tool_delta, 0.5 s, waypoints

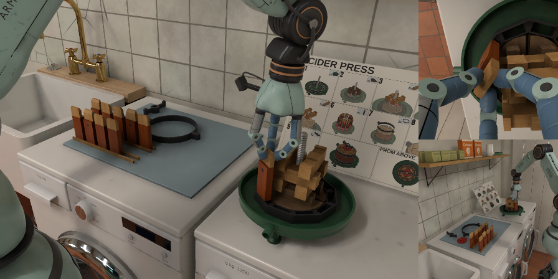R 125 345 613, -9 100 -1, 93 9 35, 10, tips 0 -13 149, 11 7 146, -11 7 145. Base. Camera 523, 1 46 89, 100 -1 0

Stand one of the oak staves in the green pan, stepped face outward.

R499500502497501501490t500510496i499494498m501495499
